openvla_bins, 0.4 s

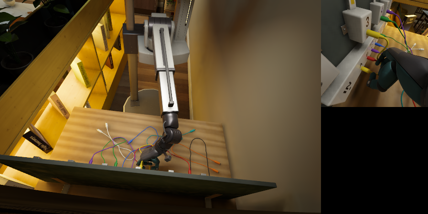R -59 311 797, 0 89 45, -100 -3 7, 10, tips 17 28 104, 17 70 106, 6 36 87, -8 32 78, -18 32 70. Base. Camera 899, 9 -58 -81

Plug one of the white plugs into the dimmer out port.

114 66 128 151 91 85 25 128 128 128 128 127 127 128 128 128 128 128 128 128 128 128 128 128 128
